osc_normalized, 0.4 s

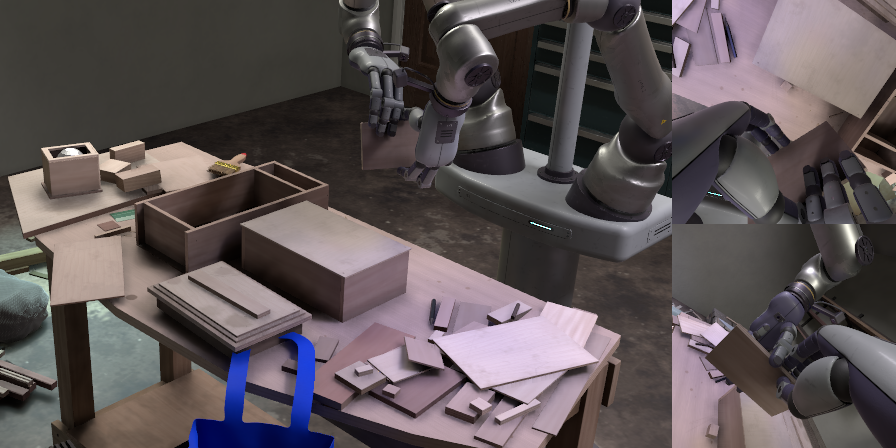R 506 -31 230, 36 31 -88, 37 81 45, 2, tips 21 62 127, 25 82 141, 6 80 142, -16 99 134. L 491 16 209, -39 -84 -39, -18 -35 92, 75, tips 17 -3 137, 26 -94 138, 6 -94 138, -11 -28 71. Camera 1684 1038 790, -64 -64 -42, -72 70 4

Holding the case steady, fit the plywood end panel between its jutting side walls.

[0.000, 0.000, 0.000, 0.000, 0.000, 0.000, 1.00, 0.000, 0.037, -0.022, 0.000, -0.008, 0.001, 0.000, 0.000, 0.000, 0.000, 0.000, 0.000, 0.000, 0.000, 0.000, 0.000, 0.000, 0.000, -0.14, 0.001, 0.053, 0.001, 0.006, -0.028, 0.001, 0.000, -0.028, 0.007, 0.000, 0.000, 0.000]
